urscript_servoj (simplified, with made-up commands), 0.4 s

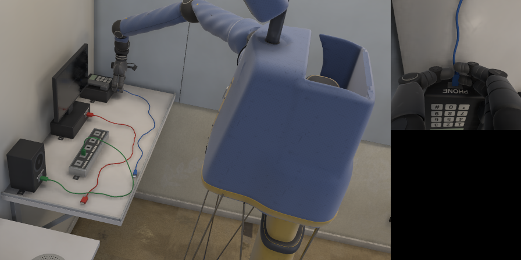R joints 84 53 -122 51 -57 23 -4, 801 -748 32, -1 9 -100, -16 98 9, 3, tips 0 -15 159, 15 5 158, -15 15 162. Torso joints 901. Base. Camera 24 1228 1289, 14 -81 -57, -96 -25 13
servoj([1.4595, 0.9169, -2.1281, 0.8958, -1.0030, 0.4098, -0.0670])
rq_move(251)
set_thumb([0.000, -0.015, 0.159])
set_index([0.015, 0.005, 0.158])
set_middle([-0.015, 0.015, 0.162])
set_torso([0.901])
set_base([0.000, 0.000, 0.0000])

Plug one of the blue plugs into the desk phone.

servoj([1.4568, 0.9120, -2.1283, 0.8827, -1.0025, 0.4191, -0.0716])
rq_move(255)
set_thumb([0.000, -0.008, 0.153])
set_index([0.015, 0.006, 0.155])
set_middle([-0.015, 0.007, 0.155])
set_base([0.000, 0.000, 0.0007])
